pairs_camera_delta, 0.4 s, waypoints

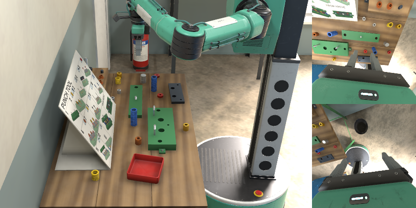R 19 -558 2058, -2 85 53, 8 -53 84, 110. L -71 -223 1704, -2 85 53, 6 -53 85, 40. Base. Camera 962, 2 -85 -53

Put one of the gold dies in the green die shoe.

R: position x=+0 y=+0 z=+0 rotation rx=+0.1 ry=+0.0 rz=+0.0 | L: position x=+81 y=+116 z=-40 rotation rx=+0.2 ry=-1.5 rz=-1.3 | base forward=+0 left=+0 turn_left=+0.0
